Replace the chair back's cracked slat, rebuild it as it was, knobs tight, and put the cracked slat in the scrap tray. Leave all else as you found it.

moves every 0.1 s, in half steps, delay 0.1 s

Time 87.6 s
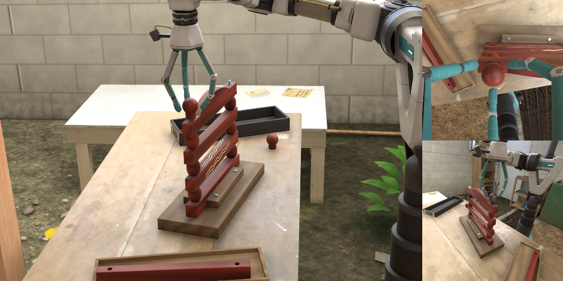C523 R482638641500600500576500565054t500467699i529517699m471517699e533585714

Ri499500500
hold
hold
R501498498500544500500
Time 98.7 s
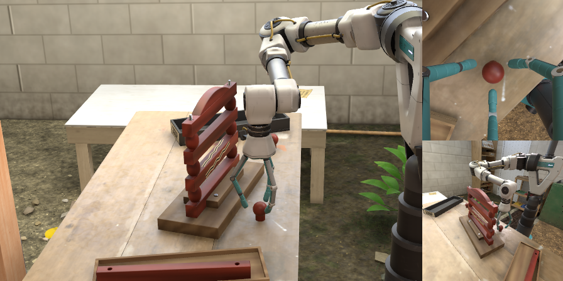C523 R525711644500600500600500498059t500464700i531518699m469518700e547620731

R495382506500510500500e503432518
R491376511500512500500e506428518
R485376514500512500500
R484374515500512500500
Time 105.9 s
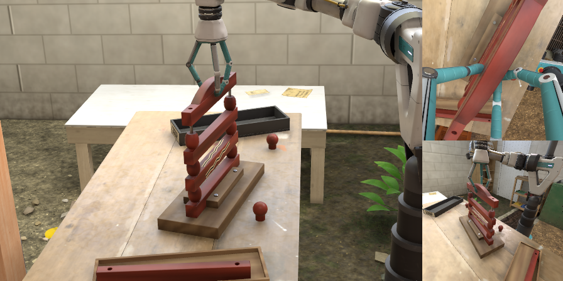C523 R497643674500600500594500465017t500478698i504511695m497511695e556588741

hold
hold
R503498497
Rm531471478
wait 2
R503488500
R503480500
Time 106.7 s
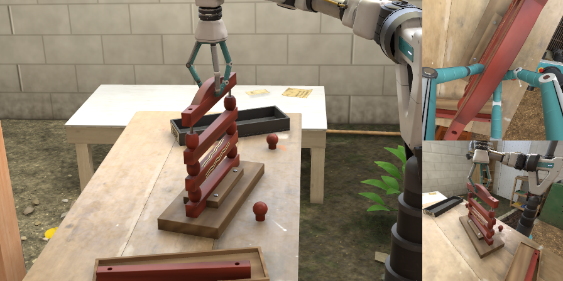C523 R497643674500600500594500465017t500478698i504511695m497511695e556588741

R503472500
R503468497
R503464497
R503466497e501486498
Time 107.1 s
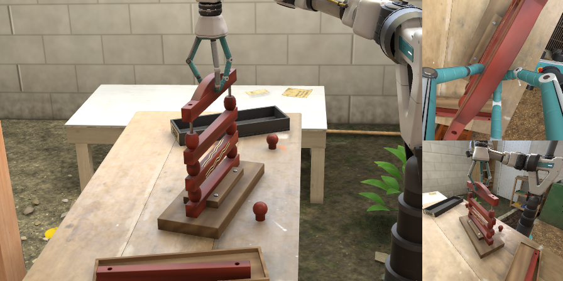C523 R497640674500600500594500465017t500478698i504511695m497511695e556587741

R503474497e506490502
Re506492502
hold
R501496498
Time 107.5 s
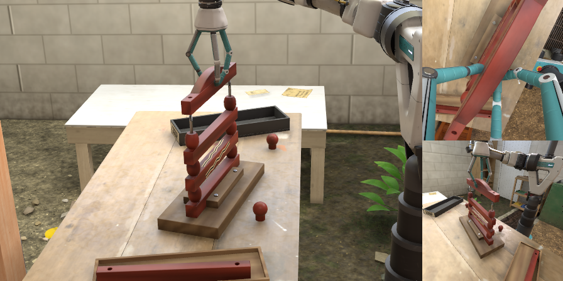C523 R497636674500600500594500465017t500478698i504511695m497511695e556584741

hold
R504492501
R507480511500502500500
R509468526500504500500t500538485m531470478
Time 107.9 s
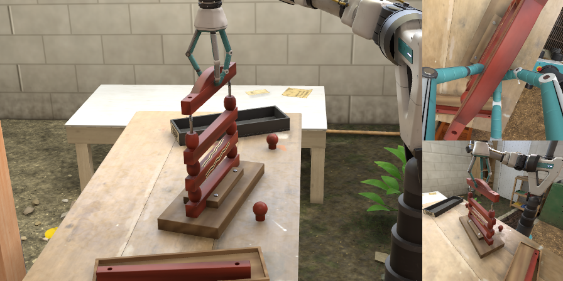C523 R497636674500600500594500465017t500478698i504511695m497511695e556584741

R517468560500508500500
R524480592500512500500m532473479
R530492615500514500500i469474480
R533496625500516500500
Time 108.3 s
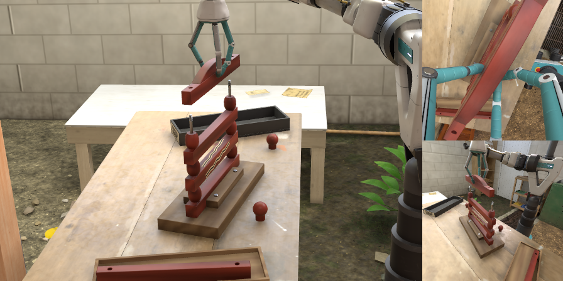C523 R499631684500600500592500461017t500478698i504511695m497511695e562584745

R533496625500516500500e589520550
R533496625500516500500
R532496622502516501500
R532496622502516501500
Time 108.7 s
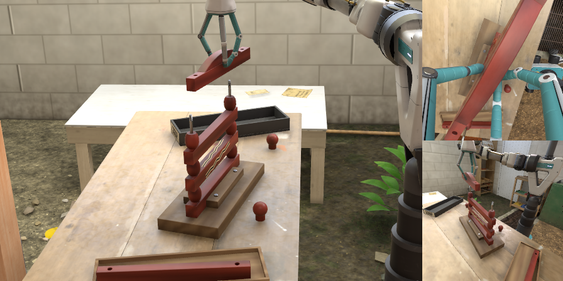C523 R504632706500600499588500452017t500478698i504511695m497511695e577588754

R531504621503516500500
R531518618501516498500
R526546601501516498500
R522576585502516501500
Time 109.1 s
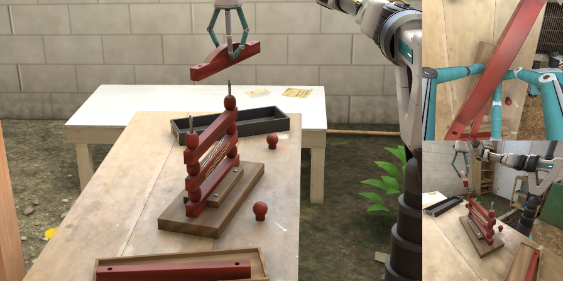C523 R509632726500600499583500445017t500478698i504511695m497511695e590593759

R519600567502516501500
R517610554502516501500
R515614544500516500500
R512616542502516501500
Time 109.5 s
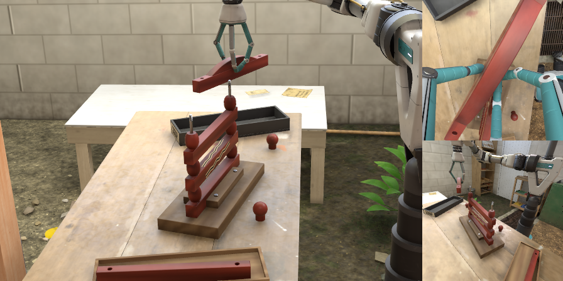C523 R513650743500600499576500436017t500478698i505511695m497511695e600598762

R512618542502516501500
R513618543502516501500
R515616541502516501500
R513616540502514501500
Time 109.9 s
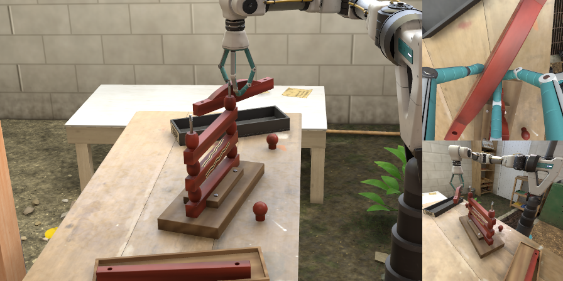C523 R514671750500600499570500428017t500478698i504511695m497511695e606601763

R511618533500512500500
R509620526500510500500
R507620516
R505612507502504501500
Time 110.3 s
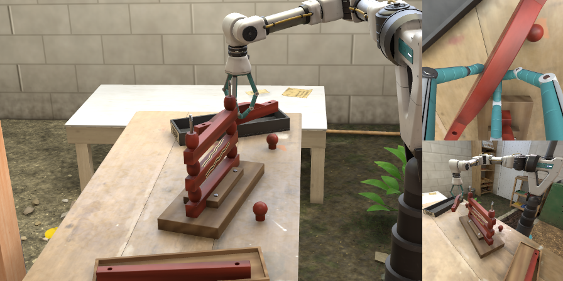C523 R516693757500600499564499423017t500478698i505511695m497511695e607603763

R504590501
R501566498e477506499
R501542498
R501528498t500529490i475480486m525480486
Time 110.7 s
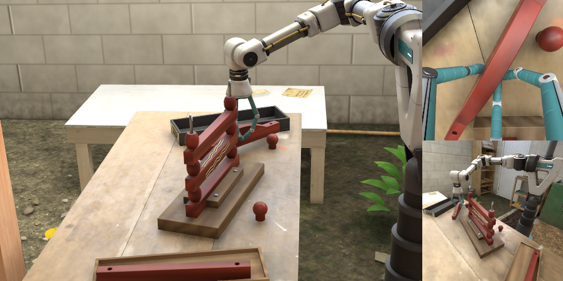C523 R516710758500600499563499422017t500478698i505511695m497511695e603606762

R503516497t500510497i491493496m509493496
Rt500499500i501500500m499500500
Rt500498500i501500500m499500500
Rt500498500i501500500m498500500
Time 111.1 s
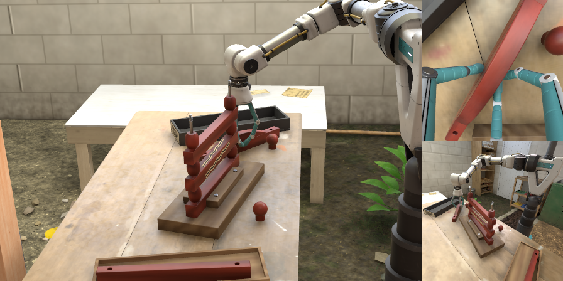C523 R516716759500600500562500422020t500477698i506512696m497512695e602606762

Rt500499500i501500500m498500500
Rt500495500i508502501m492502501
Rt500487501i520506503m478506503
Rt500487501i520506503m478506503
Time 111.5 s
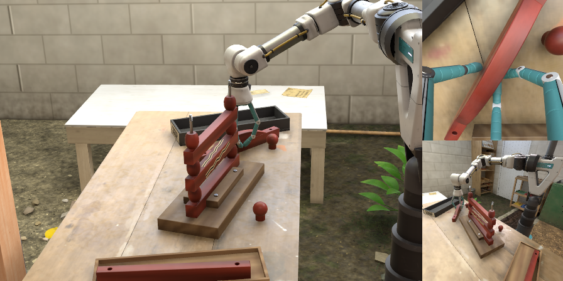C523 R516716759500600500562500422029t500472698i511514696m490514696e602606762

Rt500494501i514503502m485503502
Rt500501500m494500501
Ri503500501
hold
Ri501500500m499500500
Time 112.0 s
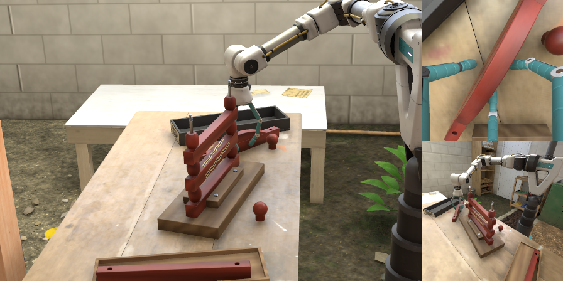C523 R516716759500600500562500422058t500464699i530518700m470517699e602606762

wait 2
R503472497500498500500t500502500i497498500m503498500
R503446497500496500500t500507499i490494498m510494498
R501412496500492500500t500503500i497498500m503498500
R501392493500490500500t500499501i503502501m497502501
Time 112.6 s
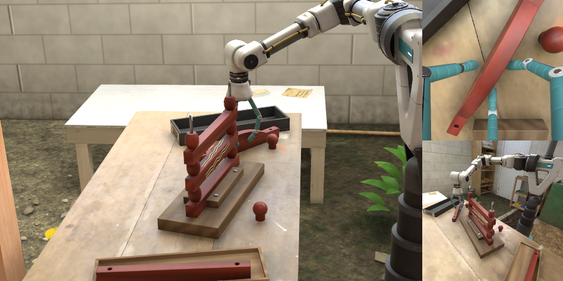C523 R516711758500600500564500423045t500469699i524514698m476514698e603605762

R497376485500490500500t500496501
R494372474500490500500i504502500
R493372462500490500500
R489376454500488500500
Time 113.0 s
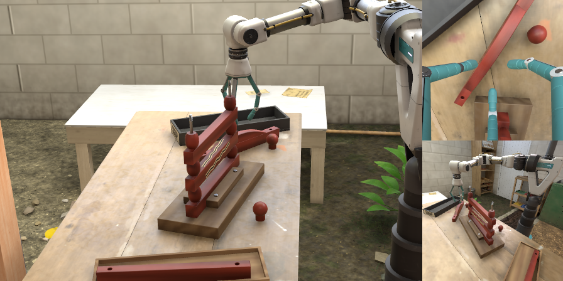C523 R515689756499600500568500427056t500465700i530517700m471517700e607603763

R488378450500488500500
R487378447500488497500
R489376448500490497500
R489378448500490497500
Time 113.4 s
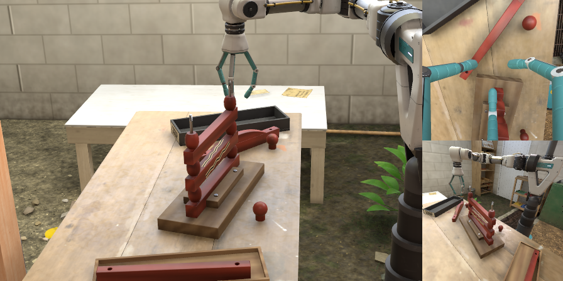C523 R513668747499600500573500432056t500465700i530517699m471517700e605601762

R487378447500490500500
R486382443500490500500
R482396429500488500500
R477414410500488500500
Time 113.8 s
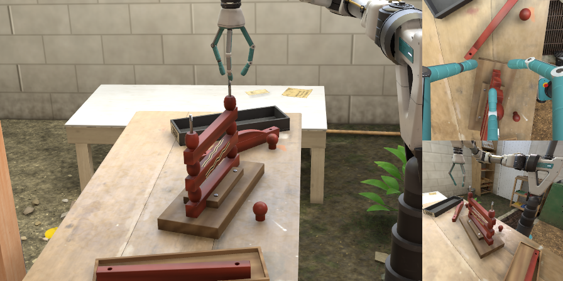C523 R510647738499600500577501437056t500465700i530517699m471517700e598598761

R473440393500488500500
R469460382500490500500
R467478375498490499500
R467486372498490499500
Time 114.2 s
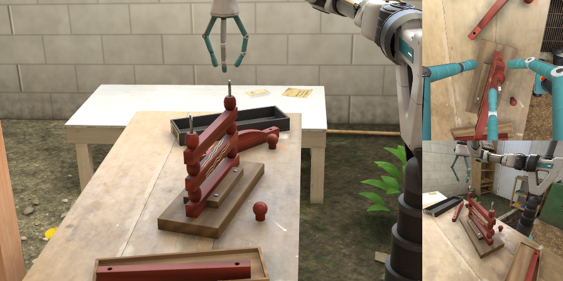C523 R505637719499600500582501442056t500465700i530517699m471517700e585595758

R467492372500488500500
R467492372500488500500
R467492372500488500500
R466492374500490500500
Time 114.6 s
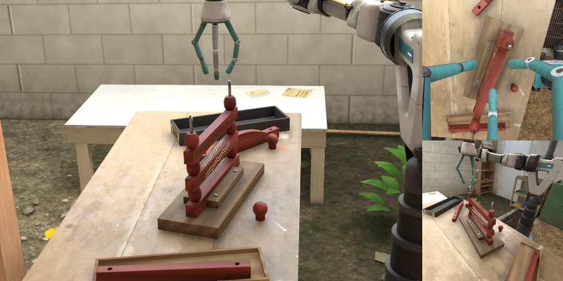C523 R499636697500600500586500448056t500465700i530517699m471517700e569593751

R466494374500490500500
R466494374499490502500
R467492372499488502500
R467492372499490502500
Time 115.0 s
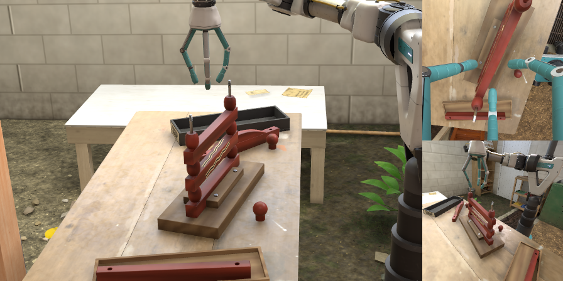C523 R492635675500600500589500454056t500465700i530517699m471517700e553592739

R467492372500490500500
R467494375500490500500
R469502382500488500500
R475512397499490502500
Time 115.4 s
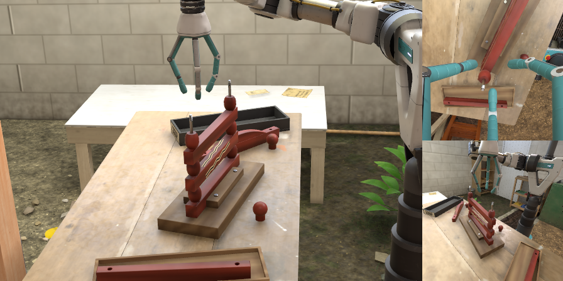C523 R487634655500600501591500459056t500465700i530517699m471517700e539590724

R483526430499492502500
R493532462499494502500e505434491
R499526486e518426507
Re515446510
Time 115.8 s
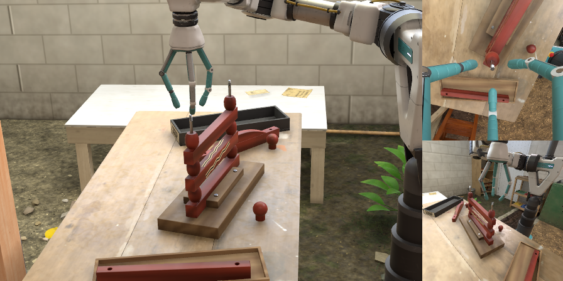C523 R482639640500600501594500465056t500465700i530517699m471517700e532589714

hold
hold
hold
hold
